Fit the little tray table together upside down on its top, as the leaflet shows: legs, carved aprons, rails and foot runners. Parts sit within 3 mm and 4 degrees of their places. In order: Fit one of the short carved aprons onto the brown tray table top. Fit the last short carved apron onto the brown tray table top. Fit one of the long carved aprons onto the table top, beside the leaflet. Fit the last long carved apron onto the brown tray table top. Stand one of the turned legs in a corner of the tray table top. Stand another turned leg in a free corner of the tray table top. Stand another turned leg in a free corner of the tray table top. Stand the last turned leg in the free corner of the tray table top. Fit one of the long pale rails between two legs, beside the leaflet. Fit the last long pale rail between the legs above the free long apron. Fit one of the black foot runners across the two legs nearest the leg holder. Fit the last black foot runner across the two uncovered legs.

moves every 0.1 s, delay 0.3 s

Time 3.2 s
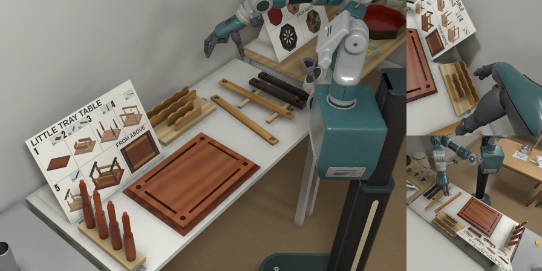C541 R520744627500600500400500502096t515488623i523606624m506606625r490540566l479539560e625699641

R484528501501510504500t500511501i501486501m500488500
R479536501501513505500t500513500i501489500m500488500
R476544501501516505500t500512500i500489500m500488500
R474549501502518506500t500512500i500489500m500488500e461504514
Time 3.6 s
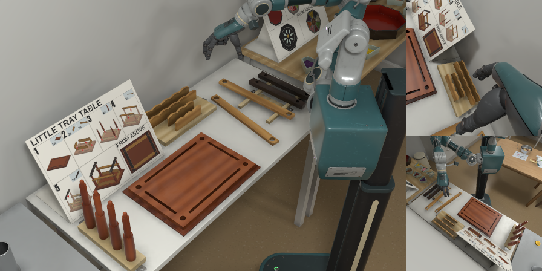C541 R518747627499600500400499506092t515492624i523598625m506602625r490540566l479539560e624698641

R472552500502518506500t500513500i500489500m500488500e456526525
R471552500502518507500t500512500i500488500m500488500e454550532
R471551501503518507500t500510500i500488500m500488500
R471549500504518507500t500509500m500488500
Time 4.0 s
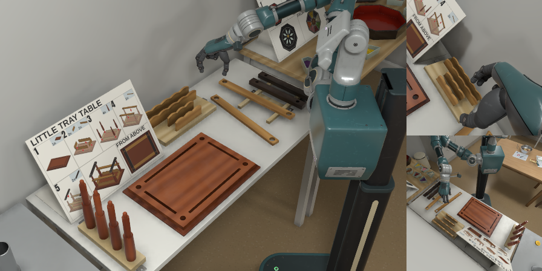C541 R508764629493600503404492527061t515508624i524583626m506586625r490540566l479539560e612695643

R475545501504517506500t500509500i500494500m500495500
R479541501504516505500t500505500i500496500m500495500
R484536500503512504500t500503500m500497500
R489534499503509503500t500502499i500497499m500498499
